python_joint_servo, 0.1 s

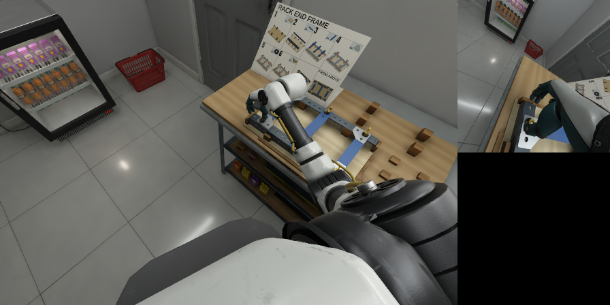R joints 14 28 95 32 -71 -6, 511 -375 104, 0 0 -100, 99 14 0, 50, tips 11 11 124, 24 76 126, 7 76 126, -10 40 66, -21 39 59. Torso joints 440. Base. Head -26 57. Camera 54 -36 709, 48 -23 -84, -44 -90 0
arm.servo_j([0.245, 0.487, 1.652, 0.558, -1.246, -0.102])
arm.gripper.move(0.050)
arm.move_thumb(0.011, 0.011, 0.124)
arm.move_index(0.024, 0.076, 0.126)
arm.move_middle(0.007, 0.076, 0.126)
arm.move_ring(-0.010, 0.040, 0.066)
arm.move_little(-0.021, 0.039, 0.059)
torso.move(0.440)
base.move(0.000, 0.000, 0.000)
head.move(-0.451, 1.001)

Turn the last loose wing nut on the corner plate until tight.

arm.servo_j([0.302, 0.470, 1.590, 0.596, -1.258, -0.202])
arm.gripper.move(0.036)
arm.move_thumb(0.017, 0.015, 0.125)
arm.move_index(0.024, 0.077, 0.126)
arm.move_middle(0.006, 0.077, 0.125)
arm.move_ring(-0.010, 0.040, 0.065)
arm.move_little(-0.021, 0.039, 0.060)
base.move(0.000, 0.000, 0.001)
